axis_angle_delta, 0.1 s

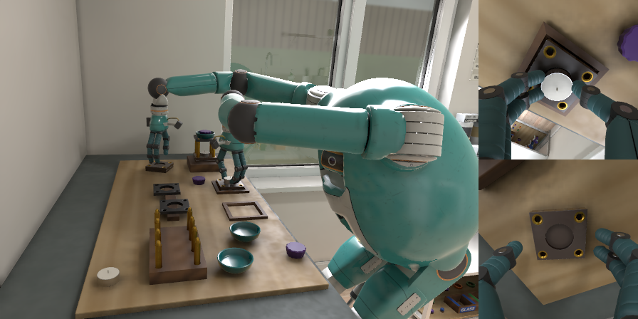R 624 -374 64, -1 -1 -100, 31 95 -1, 86, tips 0 -52 146, 12 51 147, -12 51 147. L 395 -185 50, 0 1 -100, 59 -80 -1, 31, tips 0 24 146, 12 -23 147, -12 -24 147. Base. Camera 527 839 407, -15 -95 -28, -99 14 5

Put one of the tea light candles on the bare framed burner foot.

right position: 0.0 0.0 0.0; gripper: 8.7; thumb: 0.0 0.0 0.0; index: 0.0 0.0 0.0; middle: 0.0 0.0 0.0
left position: 0.0 0.0 -0.2; gripper: 1.6; thumb: 0.0 -0.7 -0.2; index: 0.0 0.5 -0.1; middle: 0.0 0.6 -0.2
base: 0.0 0.0 0.0
